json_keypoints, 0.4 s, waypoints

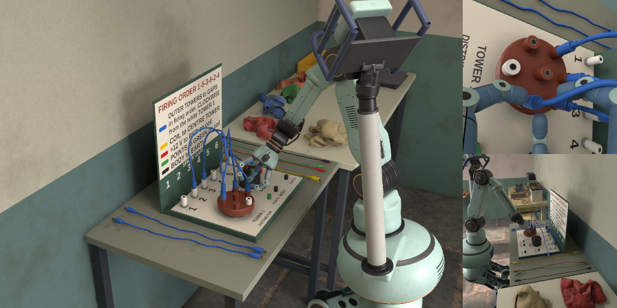R 385 36 115, 36 56 -75, 92 -33 20, 35, tips 0 -23 133, 26 14 134, -20 12 133. Base. Camera -289 1432 1048, 41 -78 -47, -88 -47 0
{"arm": {"points": [342.1, -31.0, 205.2, 360.3, 44.7, 109.9, 410.6, 26.7, 120.9], "thumb": [0.0, -22.9, 132.8], "index": [26.4, 13.9, 133.6], "middle": [-19.9, 11.6, 132.9]}, "base": [0.0, 0.0, 0.000]}

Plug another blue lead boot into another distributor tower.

{"arm": {"points": [329.2, -55.5, 169.8, 365.7, 46.7, 112.0, 411.8, 24.7, 126.9], "thumb": [0.0, -23.4, 132.8], "index": [24.4, 12.3, 133.8], "middle": [-20.0, 11.6, 132.8]}, "base": [-0.1, -0.1, 0.000]}
